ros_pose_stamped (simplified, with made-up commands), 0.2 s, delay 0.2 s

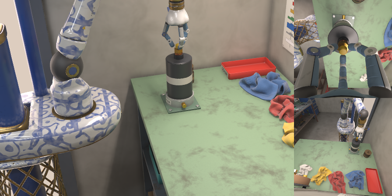R 500 186 270, 1 0 -100, 90 -44 0, 29, tips 0 -23 146, 19 11 146, -20 11 146. Base. Camera 115 -1351 926, 14 86 -49, 98 -19 -7
pose: {position: {x: 0.4997, y: 0.1862, z: 0.2702}, orientation: {x: -0.850, y: -0.527, z: -0.004, w: 0.000}}
gripper: {position: 0.0292}
thumb: {thumb_x: 0.0000, thumb_y: -0.0226, thumb_z: 0.1462}
index: {index_x: 0.0195, index_y: 0.0114, index_z: 0.1462}
middle: {middle_x: -0.0196, middle_y: 0.0112, middle_z: 0.1461}
base: {forward: 0.0000, left: 0.0000, turn_left: 0.000}

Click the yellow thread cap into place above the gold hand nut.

pose: {position: {x: 0.4991, y: 0.1861, z: 0.2848}, orientation: {x: -0.850, y: -0.527, z: -0.004, w: 0.000}}
gripper: {position: 0.0218}
thumb: {thumb_x: 0.0000, thumb_y: -0.0187, thumb_z: 0.1462}
index: {index_x: 0.0155, index_y: 0.0095, index_z: 0.1462}
middle: {middle_x: -0.0167, middle_y: 0.0092, middle_z: 0.1461}
base: {forward: 0.0000, left: 0.0001, turn_left: 0.000}
